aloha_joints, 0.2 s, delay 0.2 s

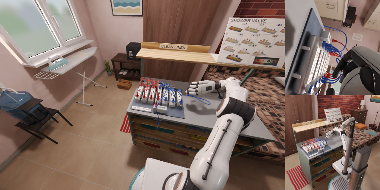R joints 26 57 51 12 135 122, 750 -62 999, 58 68 -45, -74 67 5, 16, tips 24 40 154, 24 93 157, 9 62 105, -14 57 94, -30 55 84. Torso joints 470. Base. Head 14 43. Camera 23 174 1541, 71 17 -69, 23 -97 0
[0.458, 0.988, 0.894, 0.213, 2.359, 2.136, 0.12, 0.024, 0.040, 0.154, 0.024, 0.093, 0.157, 0.009, 0.062, 0.105, -0.014, 0.057, 0.094, -0.030, 0.055, 0.084, 0.470, 0.000, 0.000, 0.000, 0.236, 0.757]

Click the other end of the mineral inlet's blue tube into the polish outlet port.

[0.497, 0.956, 0.936, 0.176, 2.380, 2.106, 0.12, 0.024, 0.040, 0.155, 0.024, 0.093, 0.157, 0.008, 0.061, 0.105, -0.014, 0.057, 0.094, -0.030, 0.055, 0.084, 0.470, 0.000, 0.000, 0.000, 0.236, 0.757]
